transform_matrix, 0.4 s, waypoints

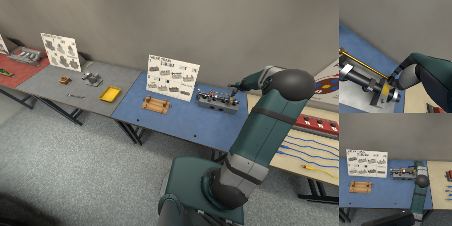R 693 -117 145, 0 0 -100, 98 -21 0, 1, tips 14 35 124, 16 57 125, 6 44 71. Base. Camera 8 191 780, 52 14 -84, 26 -97 0
matrix: 0.207 0.978 -0.003 0.693 0.978 -0.207 0.002 -0.117 0.001 -0.004 -1.000 0.145; gripper: 0.001; thumb: 0.014 0.035 0.124; index: 0.016 0.057 0.125; middle: 0.006 0.044 0.071
base: 0.000 0.000 0.000

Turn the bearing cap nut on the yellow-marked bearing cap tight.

matrix: 0.207 0.978 -0.004 0.693 0.978 -0.207 0.002 -0.117 0.001 -0.004 -1.000 0.145; gripper: 0.008; thumb: 0.013 0.030 0.124; index: 0.019 0.062 0.125; middle: 0.006 0.044 0.070
